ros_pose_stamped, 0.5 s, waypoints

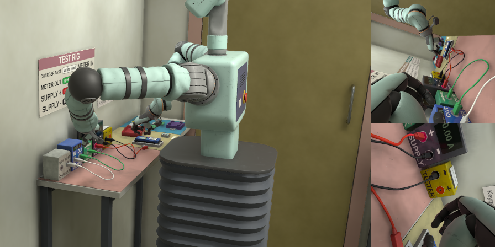R 358 -311 66, 2 -42 -91, 100 3 0, 6, tips 14 26 90, 15 54 92, 5 36 63. L 429 77 132, 42 -30 -86, 8 95 -29, 8, tips 15 -25 91, 15 -54 92, 6 -36 62. Base. Camera -278 1605 651, 22 -94 -25, -97 -24 6
right_pose: {position: {x: 0.3583, y: -0.3112, z: 0.0662}, orientation: {x: 0.680, y: 0.701, z: -0.149, w: 0.156}}
right_gripper: {position: 0.0065}
right_thumb: {thumb_x: 0.0144, thumb_y: 0.0260, thumb_z: 0.0902}
right_index: {index_x: 0.0149, index_y: 0.0538, index_z: 0.0916}
right_middle: {middle_x: 0.0053, middle_y: 0.0364, middle_z: 0.0626}
left_pose: {position: {x: 0.4293, y: 0.0766, z: 0.1318}, orientation: {x: 0.006, y: 0.964, z: -0.154, w: 0.219}}
left_gripper: {position: 0.0078}
left_thumb: {thumb_x: 0.0150, thumb_y: -0.0247, thumb_z: 0.0908}
left_index: {index_x: 0.0146, index_y: -0.0540, index_z: 0.0919}
left_middle: {middle_x: 0.0056, middle_y: -0.0363, middle_z: 0.0624}
base: {forward: 0.0000, left: 0.0000, turn_left: 0.000}

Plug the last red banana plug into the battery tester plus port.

right_pose: {position: {x: 0.3486, y: -0.3175, z: 0.0585}, orientation: {x: 0.731, y: 0.646, z: -0.163, w: 0.144}}
right_gripper: {position: 0.0066}
right_thumb: {thumb_x: 0.0145, thumb_y: 0.0261, thumb_z: 0.0903}
right_index: {index_x: 0.0150, index_y: 0.0532, index_z: 0.0913}
right_middle: {middle_x: 0.0052, middle_y: 0.0364, middle_z: 0.0627}
left_pose: {position: {x: 0.4294, y: 0.0767, z: 0.1320}, orientation: {x: 0.006, y: 0.963, z: -0.155, w: 0.218}}
left_thumb: {thumb_x: 0.0155, thumb_y: -0.0244, thumb_z: 0.0908}
left_index: {index_x: 0.0144, index_y: -0.0537, index_z: 0.0918}
left_middle: {middle_x: 0.0056, middle_y: -0.0366, middle_z: 0.0620}
